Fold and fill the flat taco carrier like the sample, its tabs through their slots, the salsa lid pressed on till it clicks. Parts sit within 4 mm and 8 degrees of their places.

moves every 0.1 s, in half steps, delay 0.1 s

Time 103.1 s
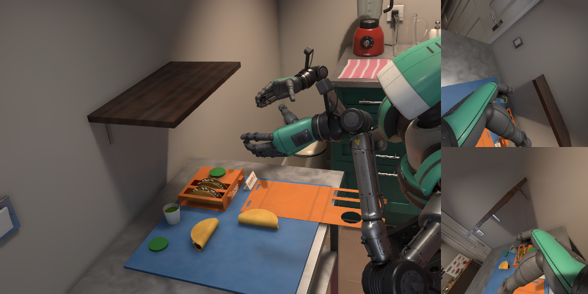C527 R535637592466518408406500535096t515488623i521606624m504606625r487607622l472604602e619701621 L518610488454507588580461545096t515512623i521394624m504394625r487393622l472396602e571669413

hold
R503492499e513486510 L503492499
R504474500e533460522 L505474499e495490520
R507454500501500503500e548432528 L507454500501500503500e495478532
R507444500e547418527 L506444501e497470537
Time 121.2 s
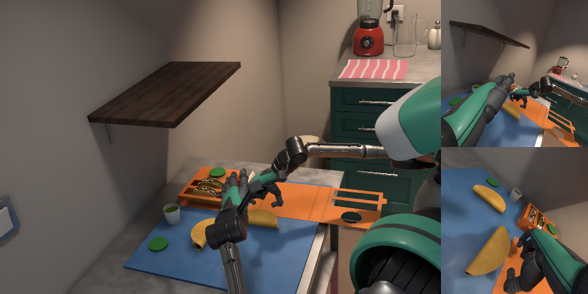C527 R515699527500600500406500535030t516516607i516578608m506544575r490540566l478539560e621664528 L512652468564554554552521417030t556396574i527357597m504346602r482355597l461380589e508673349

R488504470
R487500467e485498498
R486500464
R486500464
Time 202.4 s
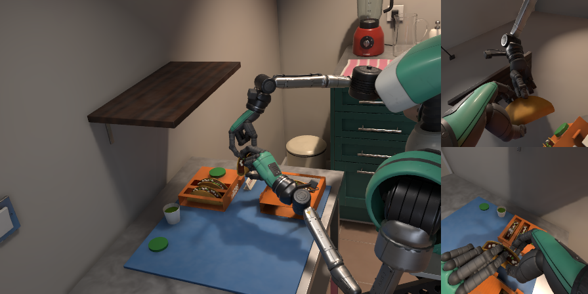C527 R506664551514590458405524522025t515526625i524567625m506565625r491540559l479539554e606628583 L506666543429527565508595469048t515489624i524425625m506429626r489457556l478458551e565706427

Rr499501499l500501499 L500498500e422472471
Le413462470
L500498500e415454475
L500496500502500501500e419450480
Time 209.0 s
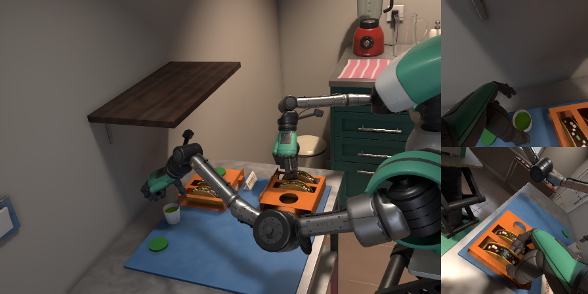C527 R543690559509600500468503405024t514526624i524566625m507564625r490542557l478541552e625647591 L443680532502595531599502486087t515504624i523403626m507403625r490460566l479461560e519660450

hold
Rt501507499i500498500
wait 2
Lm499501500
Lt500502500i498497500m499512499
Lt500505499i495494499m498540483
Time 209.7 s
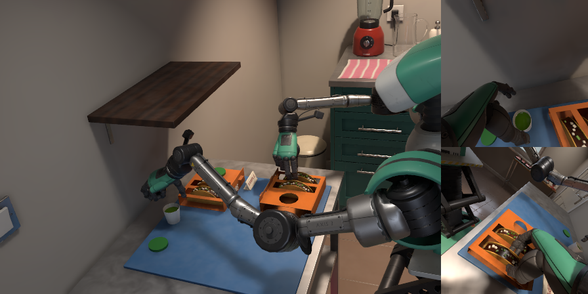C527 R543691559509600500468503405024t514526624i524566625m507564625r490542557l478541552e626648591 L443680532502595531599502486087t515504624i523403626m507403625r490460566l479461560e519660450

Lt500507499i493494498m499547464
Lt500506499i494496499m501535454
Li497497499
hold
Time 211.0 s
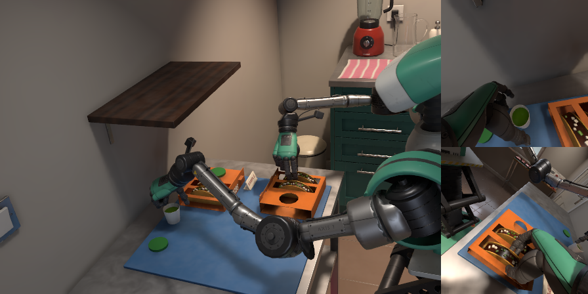C527 R543691559509600500468503405027t514524625i524567625m507566625r490542557l478541552e626648591 L444687532503595531599502486057t515504624i515407625m506457575r490460566l479461560e520663449

R501452503501504503500 L501526498t500494500i500505500
R502454508499512506500m500503500r500500502l500500502 Lt500494500i500505500
R507466516498522508500i500501500r500497504l500499503 L500502500t500495500i500505500
R511476520497530510500r500498506 Lt500495500i500505500
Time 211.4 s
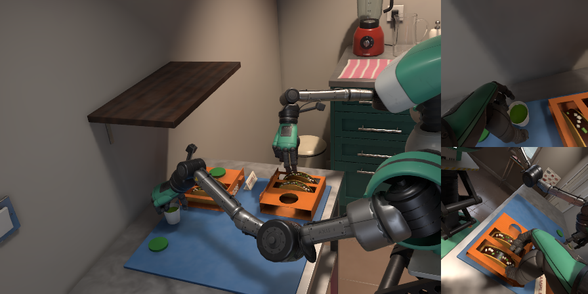C527 R543682560506600499461501408033t514523625i524570625m507570625r490541559l478540554e629644592 L444692532503595531599502486046t515497624i515414625m506457575r490460566l479461560e521666449

R513482521496536511500t501500500r500500504l501498503 Lt500495500i500505500
R515486523495538513500r500501503l501498503 Lt500495500i500505500
R515486523495538513500r500500502 Lt500495500i500505500
R515486523496538514500r500500502l500500502 Lt500496500i500505500
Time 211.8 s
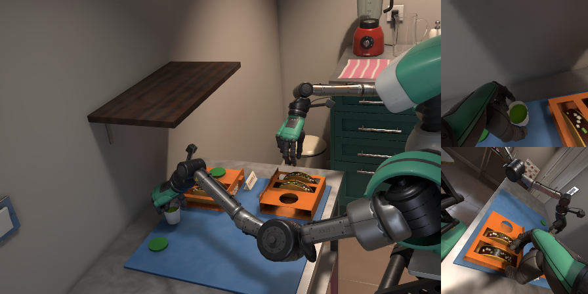C527 R545679564498600496442495419033t515523625i524571625m507570625r490541564l479538557e638644594 L444692532503595531599502486038t515491624i515420625m506457575r490460566l479461560e521666449

R515486523496538514500r500500502 Lt500496500i500505500
R514486524496538514500 Lt500496500i500505500
R515486523496538511500l500501501 Lt500496500i500505500
R513486521496538511500 Lt500499500i500502500
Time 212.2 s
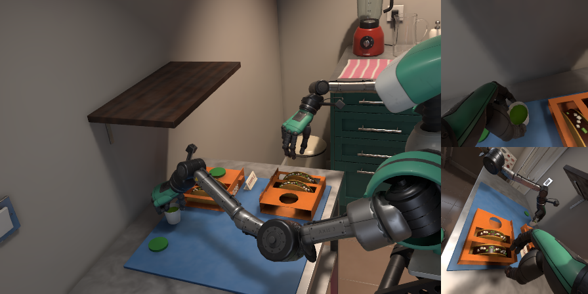C527 R548676569486599495421486440033t515523625i524571625m507570625r490541566l478539559e655642593 L444692532503595531599502486032t515487624i515425626m506457575r490460566l479461560e521666449

R513486521495538513500 Lt500495500i500506499m500500498r500499499l500500499
R513486521496538514500 Lt501493500i501508499m500500497r500500497l500500497
R515486523496536514500 Lt501491499m500500497
R516486521497536512500 Lt500491499i501508499m500500497r500500497l501500497
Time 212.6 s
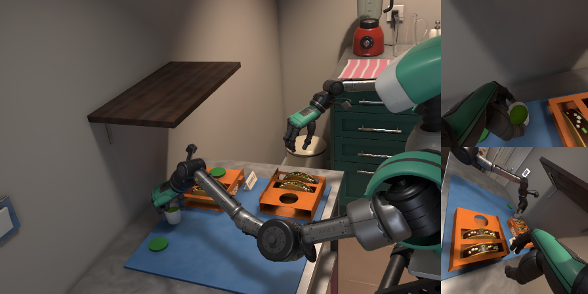C527 R550673574476597497410477464033t515523625i524571625m507570625r490541566l478539559e666639591 L444692532503595531599502486031t515487625i515426626m506457572r490460563l479461557e521666449

R514486520496538511500 Lm500500497r500500497
R514486520496538511500 Lm500500497r500500497l501500498
R513486521496538514500 Lm500500497r500500497l500500498
R513486521496538514500
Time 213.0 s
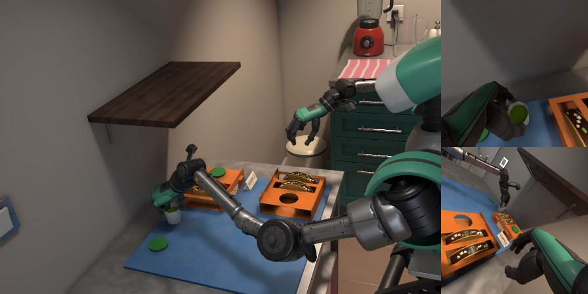C527 R552671578468595501406468489033t515523625i524571625m507570625r490541566l478539559e674636588 L444692532503595531599502486030t515486624i515426626m506456568r490460560l479461555e521666449

R514486520495538513500 Lm500500497r500499498l500499498
R514486520496538511500
R512488519497534512500
R510490515498530511500 Lm500499499r499499499l500499499
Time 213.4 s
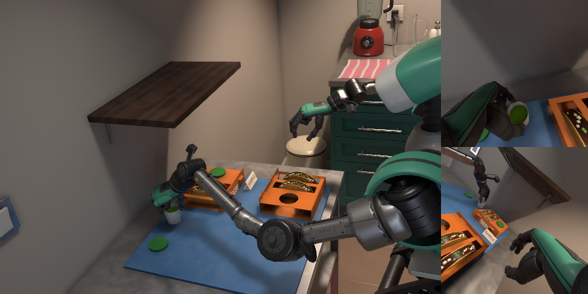C527 R554668582462592507409461512033t515523625i524571625m507570625r490541566l478539559e679635586 L444692532503595531599502486030t515486624i515426626m506456565r491459558l479460553e521666449

R506492510498522508500
hold
R501498503 L500498500
hold
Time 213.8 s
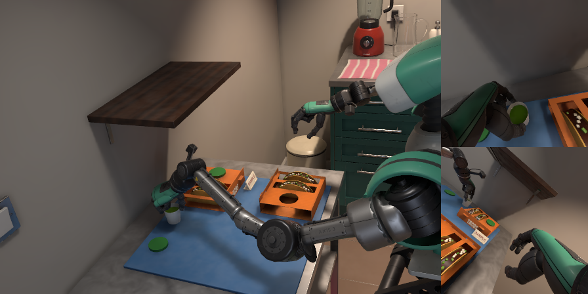C527 R555667584459590511413457523033t515523625i524571625m507570625r490541566l478539559e681634585 L444692532502595531599502486031t515486624i515426626m506456564r490459557l478459552e521666449

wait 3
L503472499
L510444499500502500500
L533428499500508500500
L561434499500516500500e492500474
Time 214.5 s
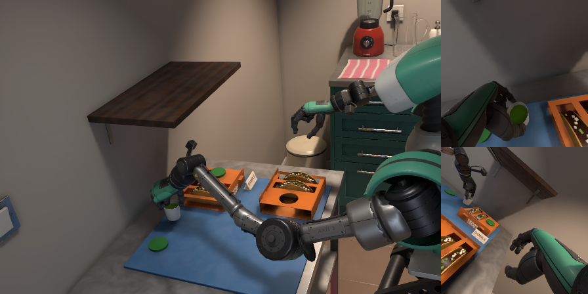C527 R555667584459590511413457523033t515523625i524571625m507570625r490541566l478539559e681634585 L445685532503595531599502485031t515486624i515426626m506456564r490459557l478459552e520664448

L583444500500520500500
L595450500500522500500
L604462501498524499500
L607472500498526499500
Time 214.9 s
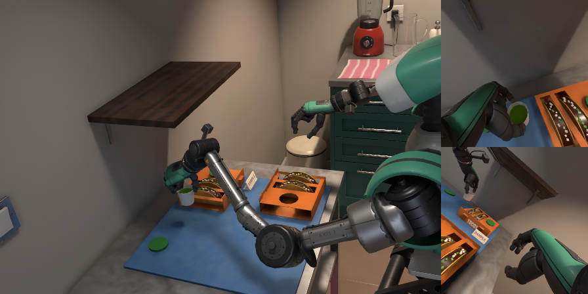C527 R555667584459590511413457523033t515523625i524571625m507570625r490541566l478539559e681634585 L460675532506595531596503474031t515486624i515426626m506456564r490459557l478459552e520666443

L609482499499530497500
L609488499501532498500t502492500r500499500
L611494500501532498500
L613500501498530499500
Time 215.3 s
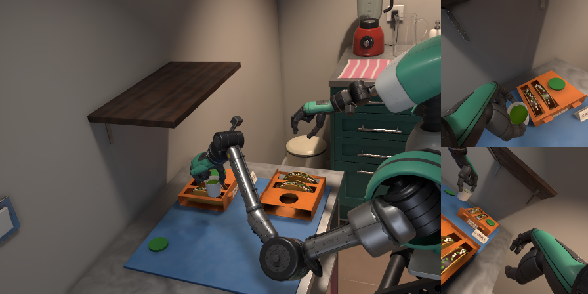C527 R555667584459590511413457523033t515523625i524571625m507570625r490541566l478539559e681634585 L484671532512595529588503453031t516486625i515426626m506456564r490458557l478459552e522673438

L611504500498532499500e509518484
L611506500499532497500
L611510500499530497500
L612514503499526497500t499492499
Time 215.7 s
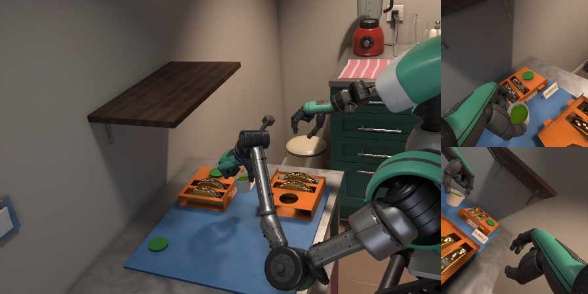C527 R555667584459590511413457523033t515523625i524571625m507570625r490541566l478539559e681634585 L504671532517595526578503438031t516486625i515426626m506456564r490458557l478459552e523676435

L607520503500526500500
L599522500501524498500
L582520499499520497500
L560514501499516497500
